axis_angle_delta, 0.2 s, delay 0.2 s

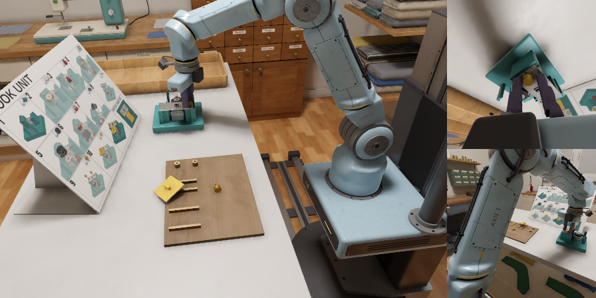R 533 -166 86, 0 0 -100, 50 87 0, 24. Camera 533 727 542, -8 -81 -59, -99 12 -3

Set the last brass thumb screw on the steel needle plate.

position: -0.2 1.7 1.9; rotation: -0.22 -0.04 0.97 7.0
